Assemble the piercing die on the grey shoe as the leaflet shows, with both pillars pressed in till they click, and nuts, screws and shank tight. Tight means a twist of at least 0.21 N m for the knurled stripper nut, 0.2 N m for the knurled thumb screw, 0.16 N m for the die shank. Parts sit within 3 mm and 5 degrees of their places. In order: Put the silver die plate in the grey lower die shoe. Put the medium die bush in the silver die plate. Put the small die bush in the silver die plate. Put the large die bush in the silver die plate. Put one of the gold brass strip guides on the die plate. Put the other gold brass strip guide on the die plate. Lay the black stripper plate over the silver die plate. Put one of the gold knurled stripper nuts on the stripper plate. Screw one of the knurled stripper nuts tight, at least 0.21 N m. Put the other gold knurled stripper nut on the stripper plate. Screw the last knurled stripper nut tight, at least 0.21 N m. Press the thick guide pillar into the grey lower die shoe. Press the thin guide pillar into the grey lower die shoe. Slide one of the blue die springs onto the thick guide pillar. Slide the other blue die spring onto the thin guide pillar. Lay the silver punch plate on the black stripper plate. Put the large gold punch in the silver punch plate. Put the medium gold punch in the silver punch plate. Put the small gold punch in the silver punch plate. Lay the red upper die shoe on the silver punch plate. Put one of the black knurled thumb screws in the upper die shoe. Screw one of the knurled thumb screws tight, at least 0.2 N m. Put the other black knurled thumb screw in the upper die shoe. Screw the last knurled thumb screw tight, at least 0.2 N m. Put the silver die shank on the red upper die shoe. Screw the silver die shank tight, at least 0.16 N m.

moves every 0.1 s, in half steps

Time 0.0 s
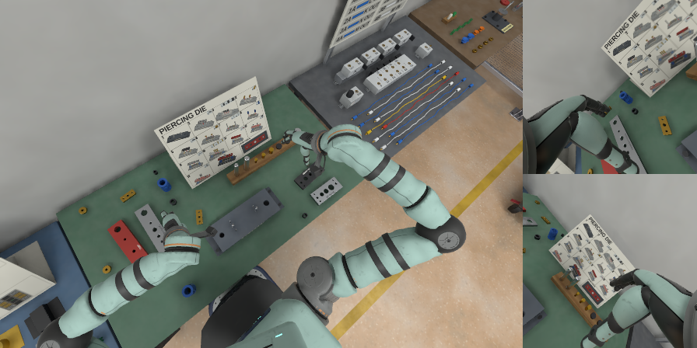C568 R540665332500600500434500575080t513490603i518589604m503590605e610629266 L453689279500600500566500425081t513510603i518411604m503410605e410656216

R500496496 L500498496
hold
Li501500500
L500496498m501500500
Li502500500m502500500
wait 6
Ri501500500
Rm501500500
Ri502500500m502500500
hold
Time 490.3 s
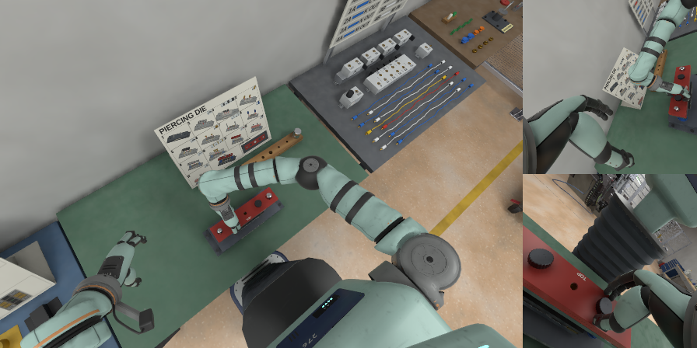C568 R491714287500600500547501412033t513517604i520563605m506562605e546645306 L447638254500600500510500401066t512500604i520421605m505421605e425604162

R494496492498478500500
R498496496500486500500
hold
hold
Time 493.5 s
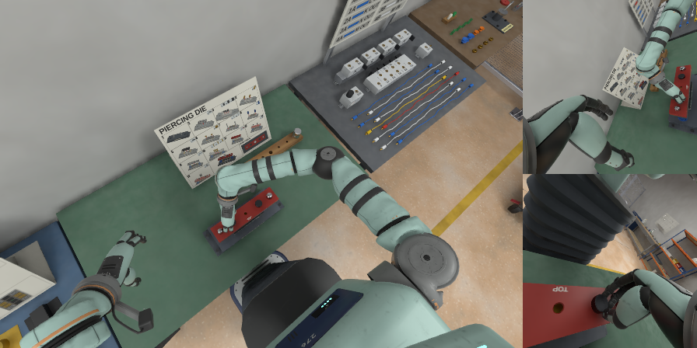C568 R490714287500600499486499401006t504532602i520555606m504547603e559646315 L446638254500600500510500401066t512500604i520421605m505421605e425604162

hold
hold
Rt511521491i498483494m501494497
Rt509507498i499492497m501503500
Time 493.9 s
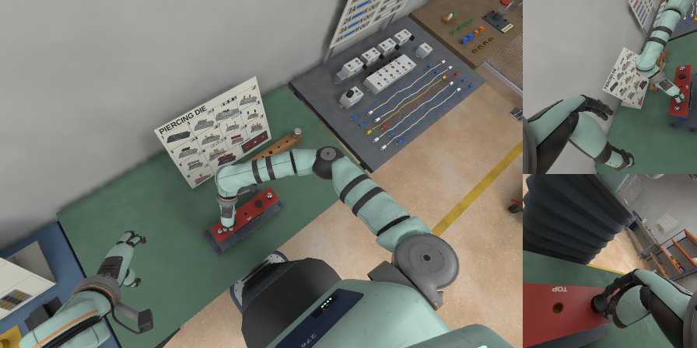C568 R490714286500600499486499401003t505533602i521555606m504543602e559646315 L446638254500600500510500401066t512500604i520421605m505421605e425604162

Rt508491502i500503499m501515503
Rt508485502i500507499m501518503
Rt509483502i499507499m501518503
Rt509487501m501509501
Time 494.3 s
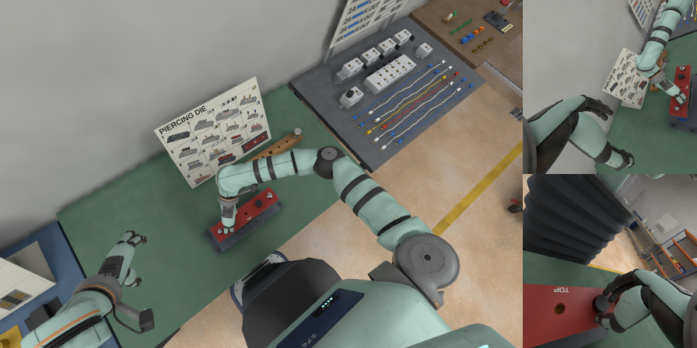C568 R490714287500600499486499401031t513518604i520561605m505561605e559646315 L447638254500600500510500401066t512500604i520421605m505421605e425604162

Rt503494500i499502500m501503500
Rt499500500
R500498498500492500500i500499500m500499500
R502498496500476500500t498503500i500499500
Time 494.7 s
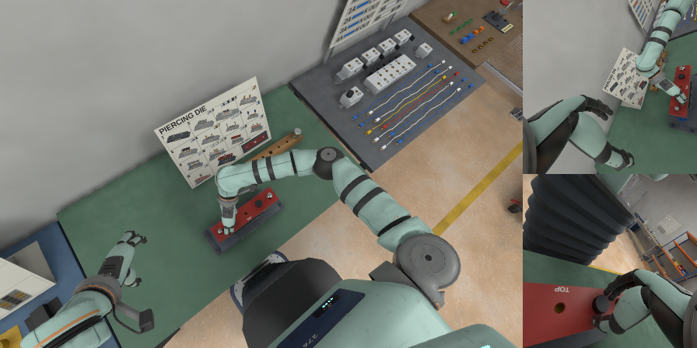C568 R490714286500600499491499400034t513516604i520562605m506562605e558646314 L447638254500600500510500401066t512500604i520421605m505421605e425604161

R504496496500458500500
R504496498502438500500
R502498498502426502500
R502498498500424500500
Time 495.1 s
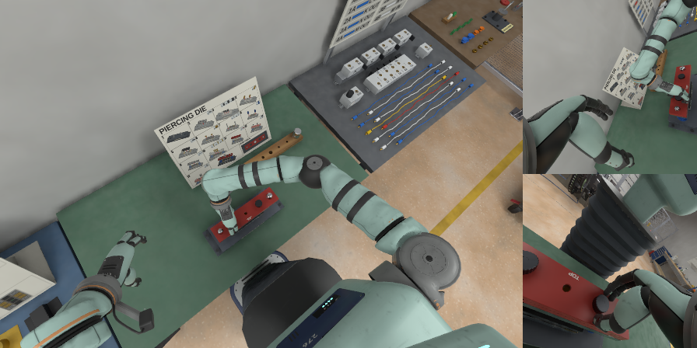C568 R490714286499600499538500408032t513517604i520562605m505562605e549647308 L447638254500600500510500401066t512500604i520421605m505421605e425604161

R502496498500442500500
R502496500502472500500
R504498500502492500500
hold
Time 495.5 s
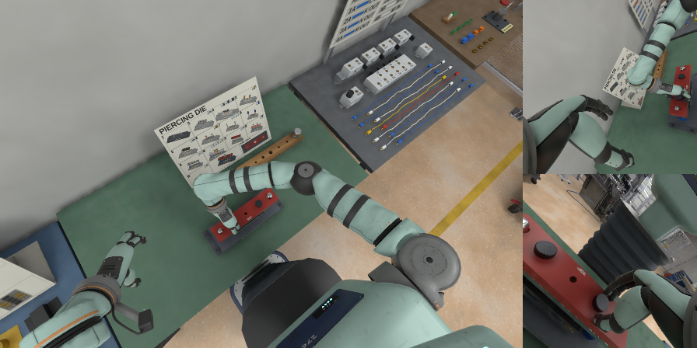C568 R490714286500600499556500417032t513517604i520562605m505562605e543646304 L446638254500600500510500401066t512500604i520421605m505421605e425604162

Rt500504500i500496500m500495500
hold
Ri500496500m500495500
Rt500503500i500501500m500495500
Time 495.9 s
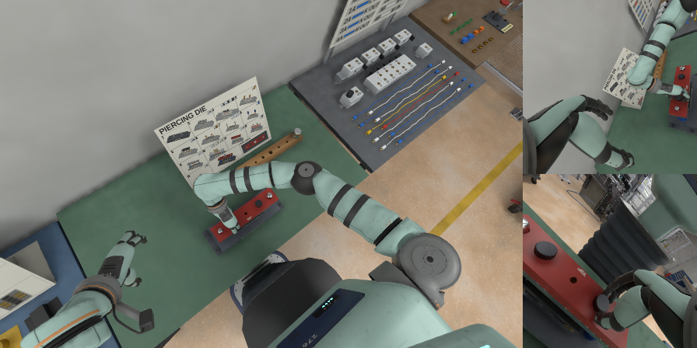C568 R490714286500600500556500417024t513521604i520559605m505557605e543646304 L447638254500600500510500401066t512500604i520421605m505421605e425604162

Rt500503500m500495500
Rt500503500m500495500
Rt500503500m500495500
R504496500t500501500m500500499
Rt501508498i500496499m500495497
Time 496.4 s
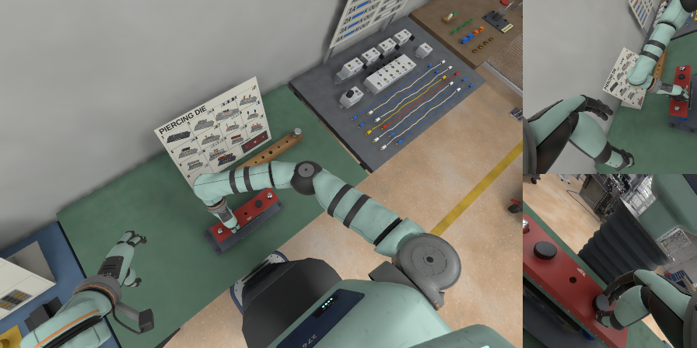C568 R490714286500600500556500417021t513523604i520560605m505553606e543646304 L447638254500600500510500401066t512500604i520421605m505421605e425604162

Rt501514496i499493499m500493496
R504498500500508500500
R502496502500522500500t502516495i499493499m499491497e510494510
R502496504500532500500t503518494i499492498m499490496
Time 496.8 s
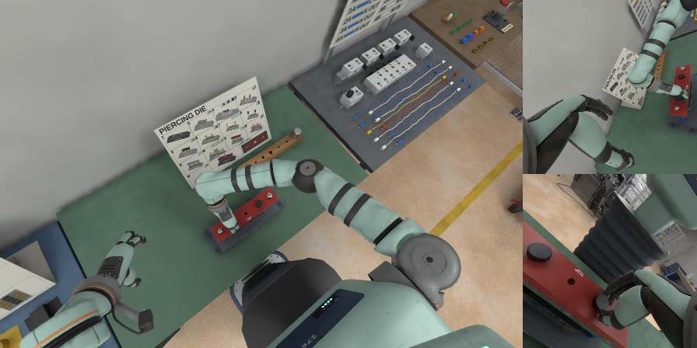C568 R490714286500600500546500411017t512526604i520558605m505552605e544646305 L446638254500600500510500401066t512500604i520421605m505421605e425604162

R504496506500534500500t504521492i499490497m499488495
R506496506500534500500t504523490i499488496m500489494
R506496504500536502500t506525489i498486496m499487494
R508496504500536502500m499486493
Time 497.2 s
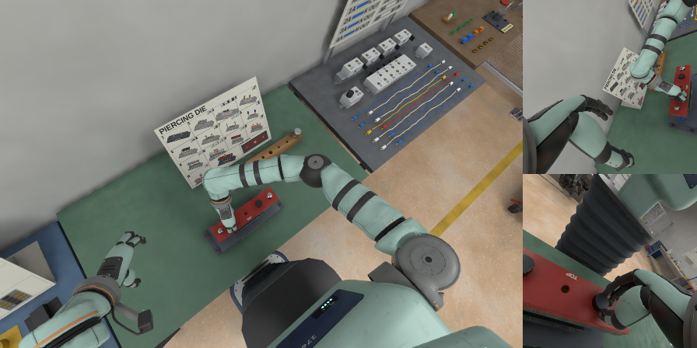C568 R490714287500600500522500402013t509528603i520558605m504550604e550646309 L446638254500600500510500401066t512500604i520421605m505421605e425604162

R510496504500534500500
R508496502500536500500t510524489i498486495
R508496502500536500500
R510496502500528500500t512526488i498482494m501487494
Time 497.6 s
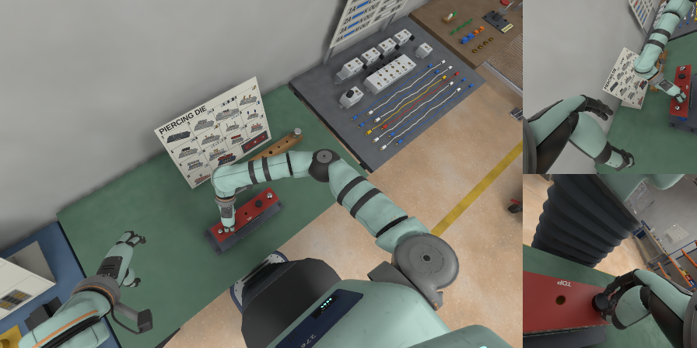C568 R490714287500600500496500400008t507531602i520557605m504546603e556647313 L446638254500600500510500401066t512500604i520421605m505421605e425604162

hold
hold
Rt508524488i497484495m498487494
hold
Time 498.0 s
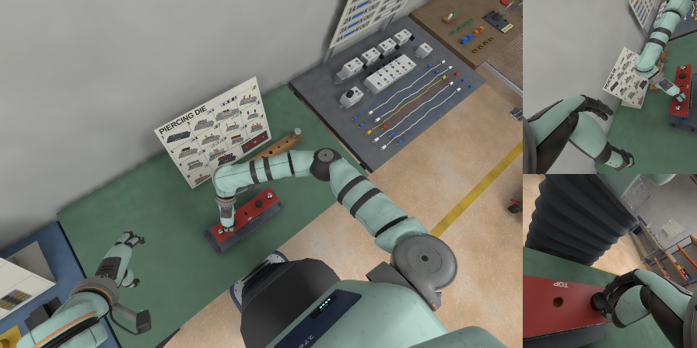C568 R489714287500600500493500400003t507533602i521557605m504542602e558647314 L446638254500600500510500401066t512500604i520421605m505421605e425604162

R516488502t508524488i496483495e498488504
R512474502
R510470502
Rt506518491i498486495m502491495
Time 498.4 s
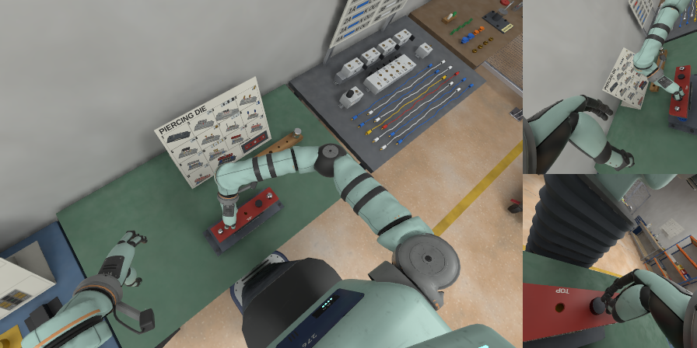C568 R491710287499600500493500400000t513546597i519548603m503537600e559644315 L447638254500600500510500401066t512500604i520421605m505421605e425604162

R502494498t503508496i499493497m501496498
Rt501493503i500502500m501508503
Rt499475507i501512502m501523506
Rt498469507i501515502m502528506
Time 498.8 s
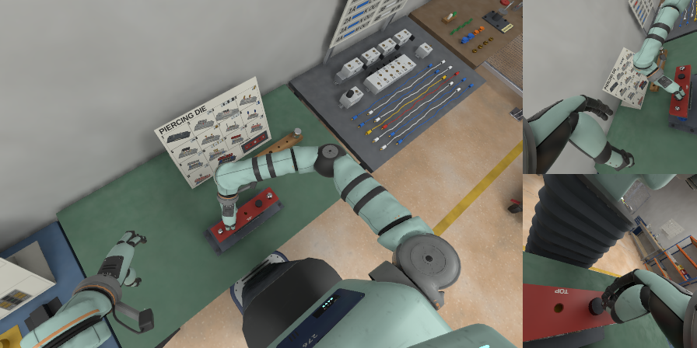C568 R491710287500600500493500400003t514535602i519554604m505548603e558644315 L446638254500600500510500401066t512500604i520421605m505421605e425604162

Rm501522504
hold
hold
hold
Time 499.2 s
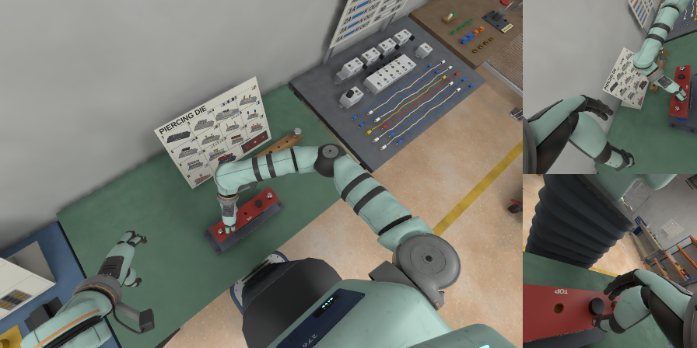C568 R491710287500600500493500400036t513515605i520564605m506564605e558644315 L447638254500600500510500401066t512500604i520421605m505421605e425604161

hold
hold
hold
hold
hold
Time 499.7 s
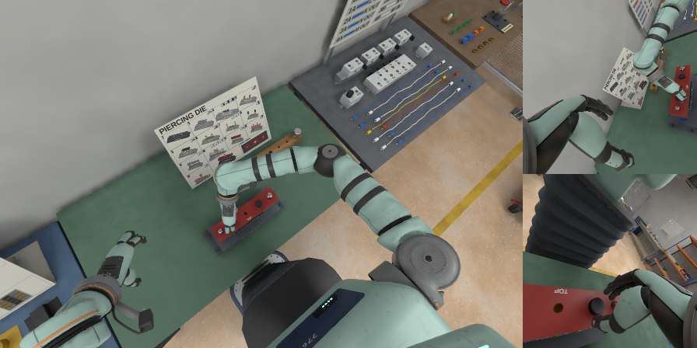C568 R491710287500600500493500400036t512515605i520564605m506564605e558644315 L446638254500600500510500401066t512500604i520421605m505421605e425604161

R506504498
R506510496
R504514498
R504516500
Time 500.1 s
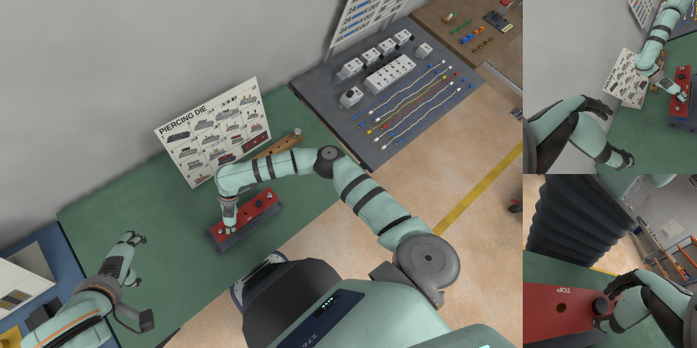C568 R491713287500600500493500400036t512515605i520564605m506564605e558645315 L447638254500600500510500401066t512500604i520421605m505421605e425604161

R504510498
hold
hold
hold
Rt500499500i500502500m500502500
hold
Ri500501500
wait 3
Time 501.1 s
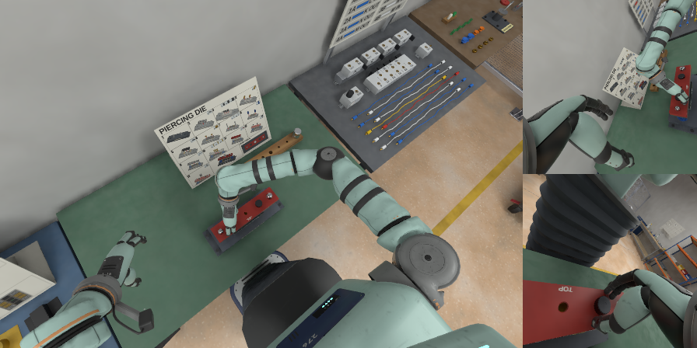C568 R491714287500600500493500400039t512514605i520565605m506566605e558646314 L447638254500600500510500401066t512500604i520421605m505421605e425604161

hold
hold
R502496500502464500500t500502500i500499500m500499500
R502496500502428500500t501510498i499495499m499495499
R502498498500414500500t500503500i500497500m500497500
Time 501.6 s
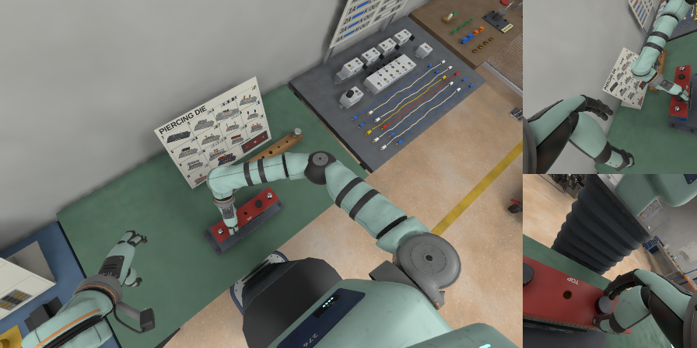C568 R491714287499600500527500404032t513518604i520563605m505563605e552646311 L447638254500600500510500401066t512500604i520421605m505421605e425604161

R502498496500418500500t500506499i500497500m500497499e434490455
R502496496502448500500t501514497i499492499m500493498
Rt500498500i500499500m500499500
Ri500502500m500501501
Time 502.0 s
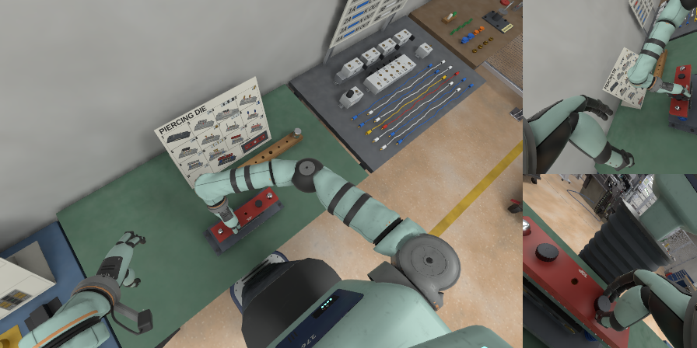C568 R491714286500600500556501417025t513521604i520559605m505559604e544645305 L446638254500600500510500401066t512500604i520421605m505421605e425604162

R506496500500500500500t500493501
hold
Rt500499500
R502498496
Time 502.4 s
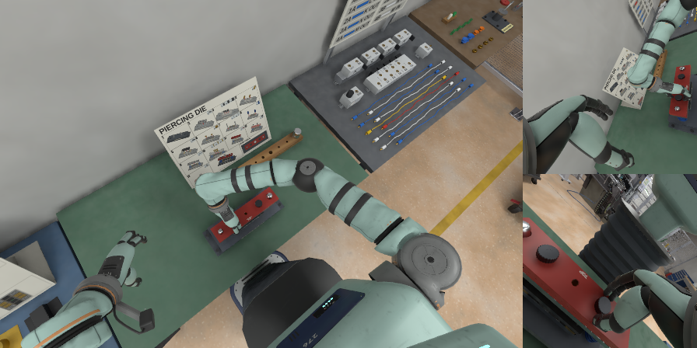C568 R491714286500600500556501417032t513517604i520562605m506561605e544645305 L447638254500600500510500401066t512500604i520421605m505421605e425604162

hold
Rt500505500i500496500m500495500
R504496500498498500500
Ri500496500m500495500
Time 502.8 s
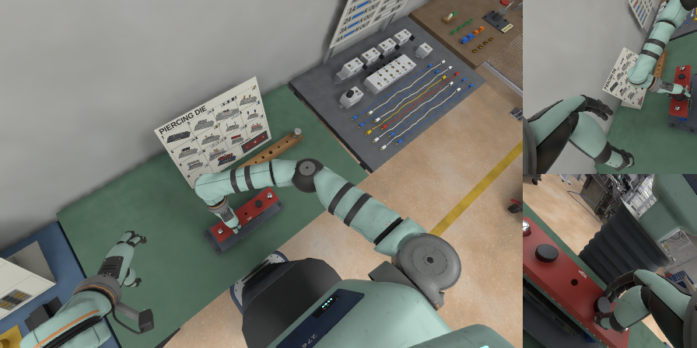C568 R491714286500600500556500417025t513520604i520559605m506557605e544645305 L446638254500600500510500401066t512500604i520421605m505421605e425604162

R504498498500500500500t500504500i500496500m500495500
R504498498t500499500i500496500m500495500
Ri500496500m499500500
Rm500501500
Rt501513497i499496499m500494498
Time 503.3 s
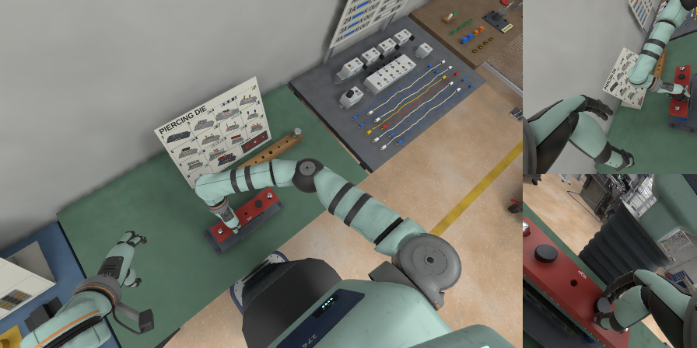C568 R492714286500600500556500417024t513519605i520555605m505556606e544645305 L447638254500600500510500401066t512500604i520421605m505421605e425604162

Rt502525492i499491497m500488495
Rt502521494i499492497m499490496
R502498500500508500500t501521494i499491497m499490496
R502496502500522500500t501522493i498490497m499489496
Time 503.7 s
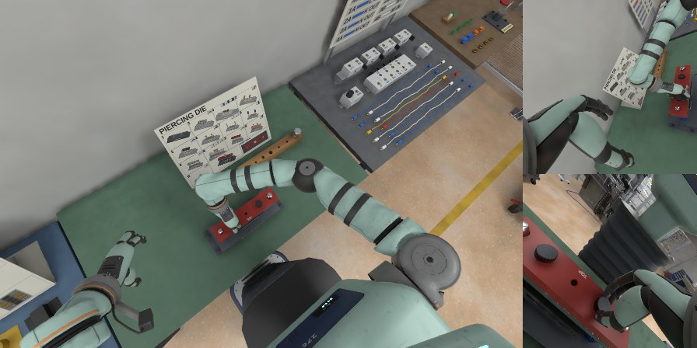C568 R491714286500600500554500416019t513523604i520555605m505554605e544645305 L446638254500600500510500401066t512500604i520421605m505421605e425604162

R504496502500532500500
R504498504500534500500m500489495
R502498504500534500500t505522492i498489496m500488494
R502496504500536502500t507524491i498487496m500485494
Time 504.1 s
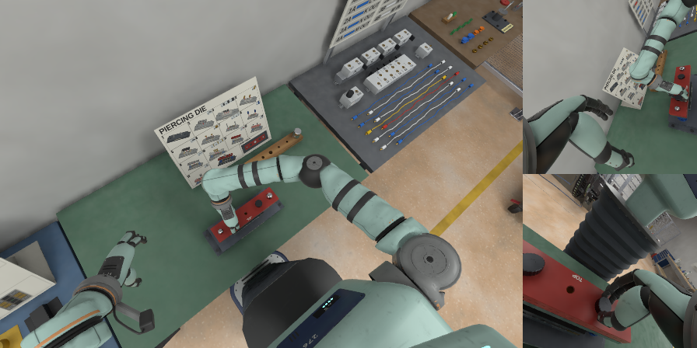C568 R492714287500600500532500405018t509524604i520555605m505555605e549646309 L447638254500600500510500401066t512500604i520421605m505421605e425604162

R504496502500536502500t508527489i498486495m500483493
R504496502500536500500t510528488i498485495m499482492
R504496502500536500500i497486495
R504496502500536500500t513528488i497487495
